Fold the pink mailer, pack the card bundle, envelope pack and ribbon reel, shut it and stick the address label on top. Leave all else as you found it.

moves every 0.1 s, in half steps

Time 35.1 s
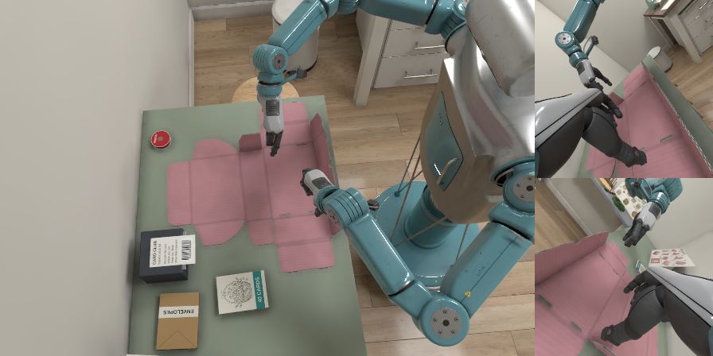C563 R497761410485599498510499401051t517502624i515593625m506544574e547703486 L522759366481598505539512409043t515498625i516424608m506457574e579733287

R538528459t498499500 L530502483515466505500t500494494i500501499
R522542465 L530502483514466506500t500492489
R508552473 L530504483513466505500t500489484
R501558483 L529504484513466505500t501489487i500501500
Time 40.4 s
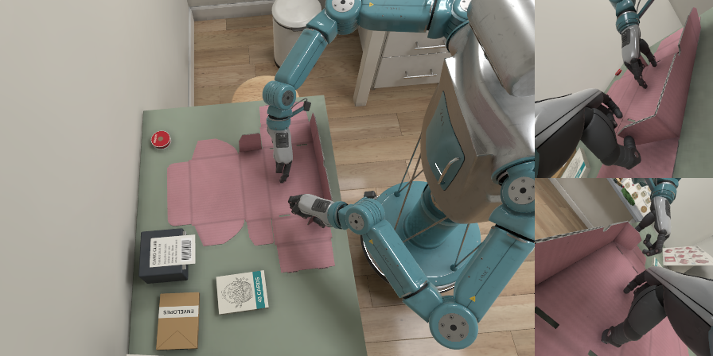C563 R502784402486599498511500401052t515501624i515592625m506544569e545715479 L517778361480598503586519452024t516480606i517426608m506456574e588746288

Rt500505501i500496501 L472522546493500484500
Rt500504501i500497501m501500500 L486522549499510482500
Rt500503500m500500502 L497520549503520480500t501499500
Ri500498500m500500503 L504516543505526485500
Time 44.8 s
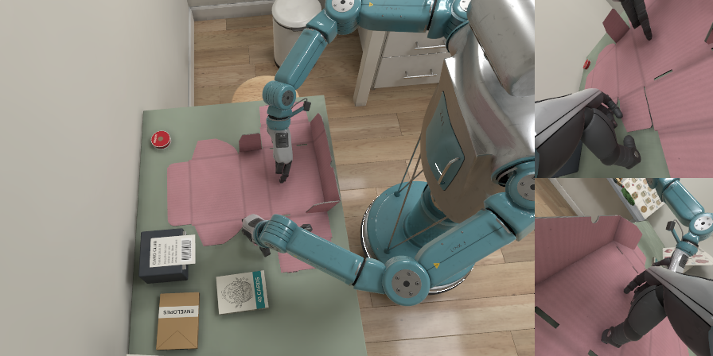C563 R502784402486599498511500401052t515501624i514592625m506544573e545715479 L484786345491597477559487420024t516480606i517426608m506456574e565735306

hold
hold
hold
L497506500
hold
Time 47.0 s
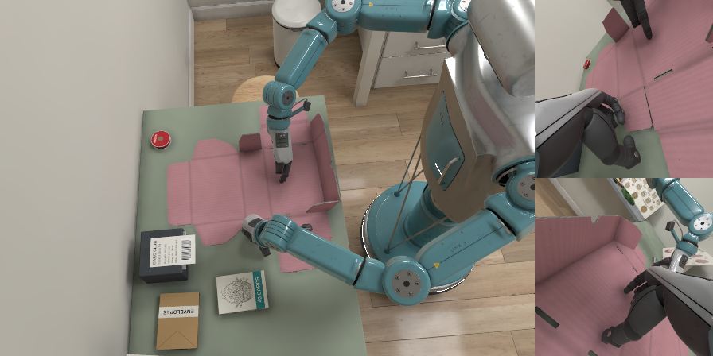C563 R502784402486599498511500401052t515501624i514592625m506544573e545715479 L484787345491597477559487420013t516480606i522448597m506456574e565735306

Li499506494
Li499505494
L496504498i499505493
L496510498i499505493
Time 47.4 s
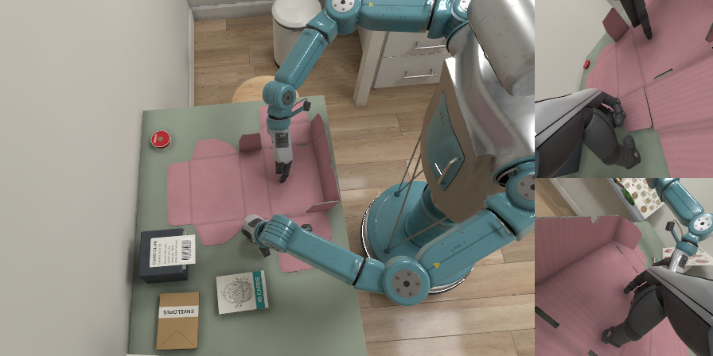C563 R502784402486599498511500401052t515501624i514592625m506544573e545715479 L484787345491597477559487420009t516480606i521455589m506456574e565735306

L497516500i500505494
L498520504i500504495
L497522508i500504496
L495518515i499504496
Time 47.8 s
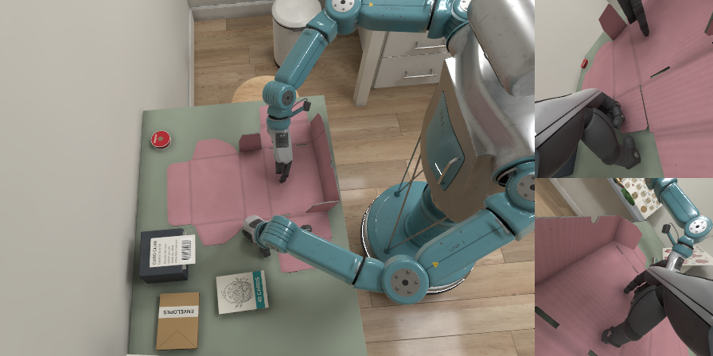C563 R502784402486599498511500401052t515501624i514592625m506544573e545715479 L484790346491597477559487420007t516480606i520459583m506456574e565736307

L494512517i499504496
L495510515i500504496
L497508511i500504496
Li500504496
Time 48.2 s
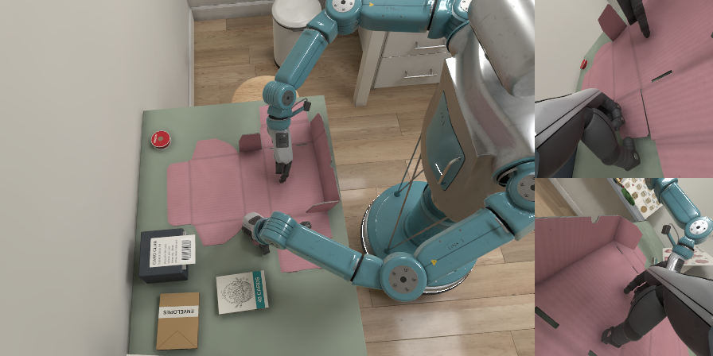C563 R502784402485599498511500401052t515500624i514592625m506544573e545715479 L484790348491597477559486420006t515481606i520465578m506456574e564736309

hold
Li500501499
hold
L497508508503500500500
L497506508512500507500
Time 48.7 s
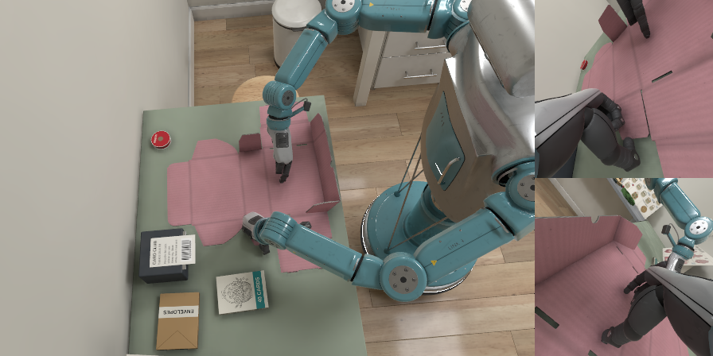C563 R502784402485599498511500401052t515500624i514592625m506544573e545715479 L484790348490597478559488420005t514482607i520467576m506456574e564736309

L496502507524500516500
L497498506530500521500
L497496506532500522500
L497494506532500522500e538524467
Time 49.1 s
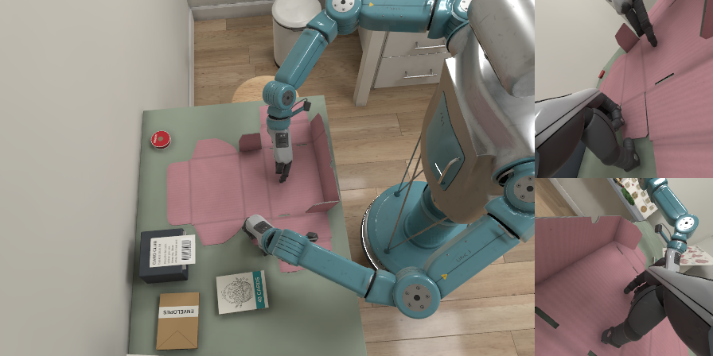C563 R502784402485599498511500401052t515500624i514591625m506544573e545715479 L483788349475597498559514420005t514482607i520467576m506456574e571741302

L498490504533500521500
L500488506533500521500
L500486506532500522500
L500484506532500522500
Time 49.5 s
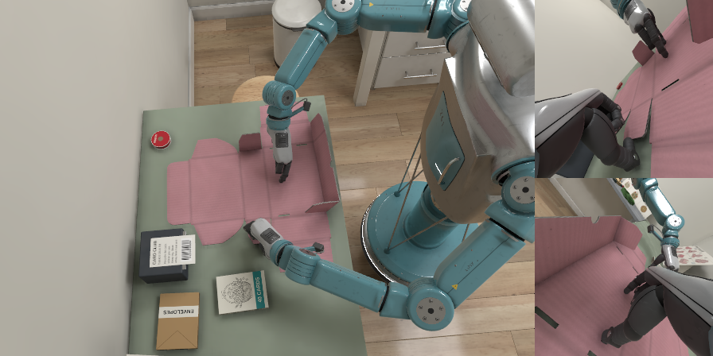C563 R502784402485599498510500401052t515500624i514591625m506544573e545715479 L483785349460589520554541426005t514481607i520467576m506456574e579747297

L499484501528500521500
L497482503519500515500
L497480508512500507500
L497478514
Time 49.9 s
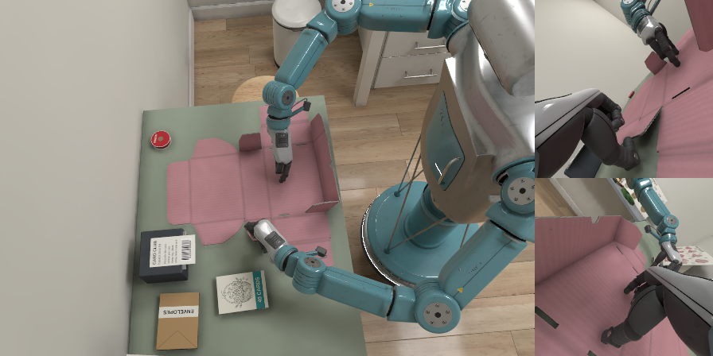C563 R501784402485599498511500401052t515500624i514591625m506544573e545715479 L483780350452582530550554432004t515481607i520467576m506456574e584752296

L495476518
L495476524
L493480528
L493484534
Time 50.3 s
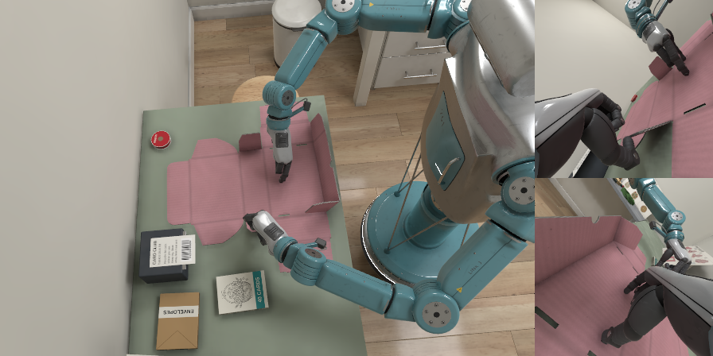C563 R502784402485599498510500401052t515500624i514591625m506544573e545715479 L483774354452582531550554432004t515480606i520467576m506456574e582749296

L493486537
L492486535
L493492537499500499500e481488506
L492500538496500498500e480488511
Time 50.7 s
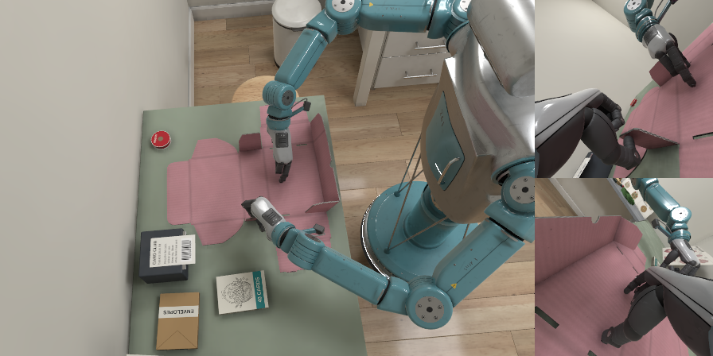C563 R502784402485599498510500401052t515500624i514591625m506544573e545715479 L482772361452582530550554432004t516480606i520467576m506456574e579748298

L492508538494500497500
L493516545489500491500
L491522552481500485500
L487528553476500484500
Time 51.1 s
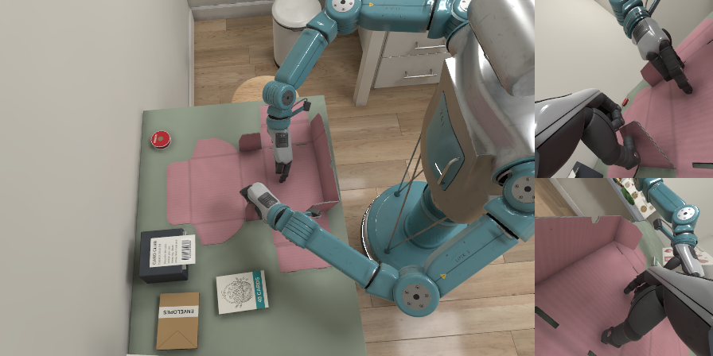C563 R502784402485599498510500401052t515500624i514591625m506544573e545715479 L481775372459589521553542427004t516480606i520467576m506456574e573746303

L488536549476500484500
L491544544479498484500
L493546534482498487500
L494532520489500491500
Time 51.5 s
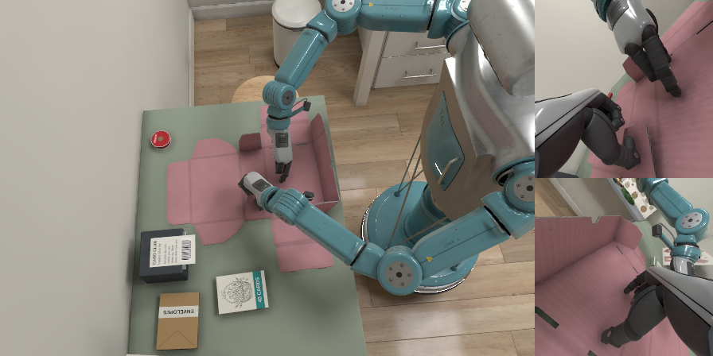C563 R502784402485599498510500401052t515500624i514591625m506544573e545715479 L480784380469595508557525422004t516480606i520467576m506456574e566744314

L497510503497500497500
L499478482510500507500
L501458463519500515500
L501464458521500513500
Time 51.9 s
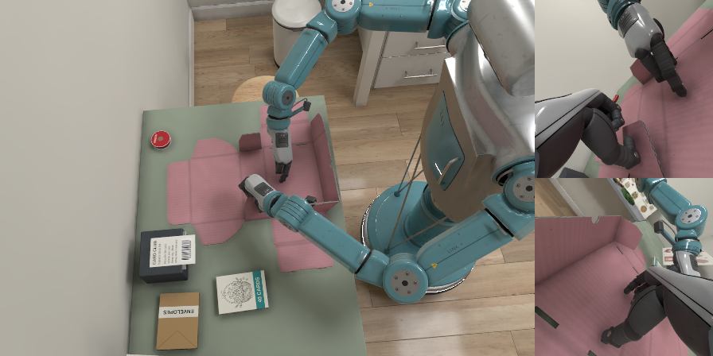C563 R502784402485599498511500401052t515500624i514591625m506544573e545715479 L480778375463591515556535425004t516480606i520467576m506456574e568745310

L501478458519500512500
L501486460517500512500
L501484458515500510500
L508474444506500503500
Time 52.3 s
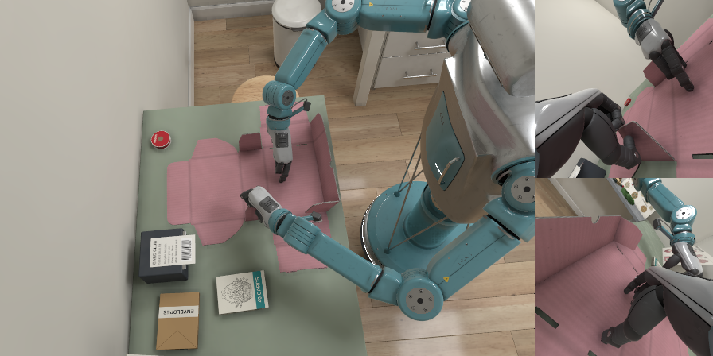C563 R502784402485599498510500401052t515500624i514591625m506544573e545715479 L481774368456586525552547429004t516480606i520467576m506456574e574746301

L518466428493500496500
L534478422483500488500
L544498421478500482500
L549508421477502481500
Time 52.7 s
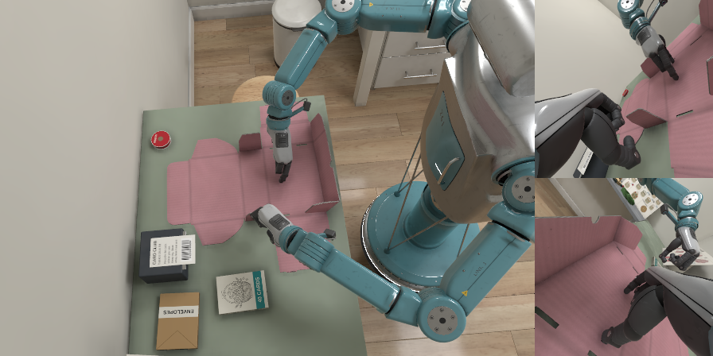C563 R502784402485599498510500401052t515500624i514591625m506544573e545715479 L489769351462591516555536425004t516480606i520467576m506456574e581740290

L551514422478502482500
L550520434476508484500e530468461
L547526448476516484500
L539530463479524484500
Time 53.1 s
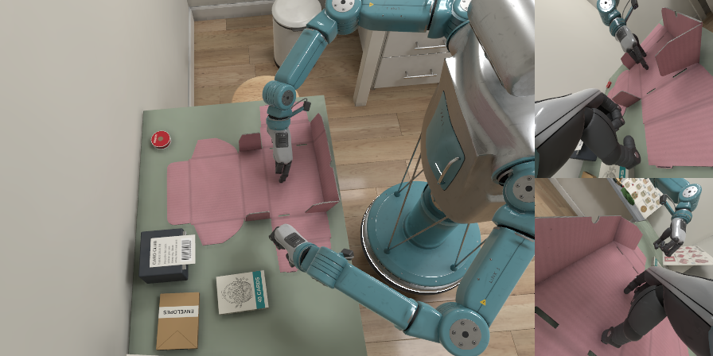C563 R502784402485599498511500401052t515500624i514591625m506544573e545715479 L501772337473596502554516417004t516480606i520467576m506456574e587734281

L533534477482528487500
L530534485483530488500
L527534488483530488500
L527534488483530488500
